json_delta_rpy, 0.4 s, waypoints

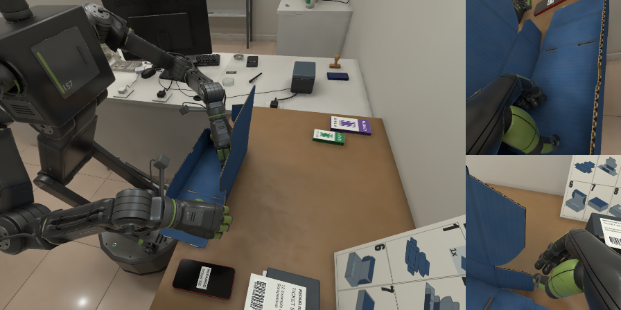R 574 -226 87, 11 53 -84, 99 -8 9, 5, tips 15 37 124, 21 57 125, 4 56 125, -13 58 121, -27 59 109. L 501 19 17, -3 -2 -100, -55 83 0, 55, tips 15 -12 124, 21 -84 126, 4 -80 125, -13 -83 122, -27 -85 109. Base. Camera 708 -509 609, -20 67 -72, 97 24 -6

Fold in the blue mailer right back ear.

{"right": {"position": {"x": 31.6, "y": 23.1, "z": -41.2}, "rotation": {"roll": 4.9, "pitch": -3.6, "yaw": 0.1}, "thumb": {"thumb_x": 0.1, "thumb_y": -0.2, "thumb_z": 0.0}, "index": {"index_x": 0.0, "index_y": 0.1, "index_z": 0.0}, "middle": {"middle_x": 0.1, "middle_y": 0.1, "middle_z": -0.1}, "ring": {"ring_x": 0.0, "ring_y": 0.1, "ring_z": -0.1}, "little": {"little_x": -0.1, "little_y": 0.0, "little_z": 0.0}}, "left": {"position": {"x": -3.3, "y": 1.9, "z": -15.9}, "rotation": {"roll": 1.0, "pitch": 1.3, "yaw": 0.3}, "grip": 0.68, "thumb": {"thumb_x": 0.0, "thumb_y": 1.9, "thumb_z": 0.0}, "index": {"index_x": 0.6, "index_y": -2.2, "index_z": 0.3}, "middle": {"middle_x": 0.3, "middle_y": -14.4, "middle_z": 3.0}, "ring": {"ring_x": 0.0, "ring_y": -0.2, "ring_z": 0.0}, "little": {"little_x": 0.1, "little_y": 0.2, "little_z": 0.0}}, "base": {"forward": 0.0, "left": -0.3, "turn_left": 0.0}}
